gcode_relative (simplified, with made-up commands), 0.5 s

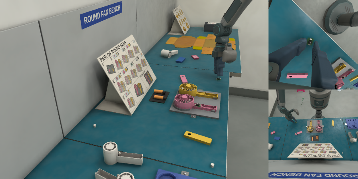R 490 -333 38, -10 17 -98, -51 84 20, 22. Base. Camera 323 978 594, 43 -77 -46, -88 -47 -3

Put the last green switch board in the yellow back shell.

G91 G1 X-2.1 Y3.9 Z-23.0 A0.1 B0.1 C-0.5 S21.6
